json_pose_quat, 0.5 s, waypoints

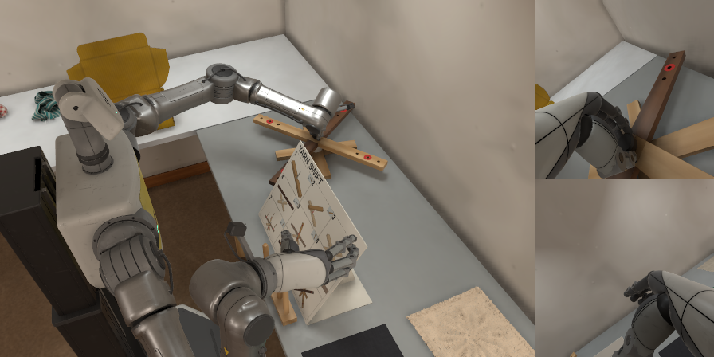R 422 -371 456, 53 73 -42, 81 -59 0, 104, tips 9 -10 133, 25 112 135, 7 113 135, -11 113 131. L 737 342 88, 0 0 -100, 2 -100 0, 23, tips 15 -30 134, 25 -69 135, 6 -70 135, -11 -44 68. Base. Camera 193 -866 1125, 20 70 -69, 94 -33 -6
{"right": {"position": [0.422, -0.371, 0.456], "rotation": [0.243, -0.752, -0.383, -0.478], "gripper": 0.104, "thumb": [0.009, -0.010, 0.133], "index": [0.025, 0.112, 0.135], "middle": [0.007, 0.113, 0.135], "ring": [-0.011, 0.113, 0.131]}, "left": {"position": [0.737, 0.342, 0.088], "rotation": [0.000, 1.000, 0.012, 0.000], "gripper": 0.023, "thumb": [0.015, -0.030, 0.134], "index": [0.025, -0.069, 0.135], "middle": [0.006, -0.070, 0.135], "ring": [-0.011, -0.044, 0.068]}, "base": [0.000, 0.000, 0.000]}

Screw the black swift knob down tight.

{"right": {"position": [0.422, -0.369, 0.456], "rotation": [0.243, -0.753, -0.382, -0.476]}, "left": {"position": [0.737, 0.343, 0.086], "rotation": [0.000, 0.896, -0.444, -0.002], "gripper": 0.008, "thumb": [0.020, -0.072, 0.115], "index": [0.022, -0.049, 0.128], "middle": [0.006, -0.050, 0.125], "ring": [-0.011, -0.045, 0.062]}}
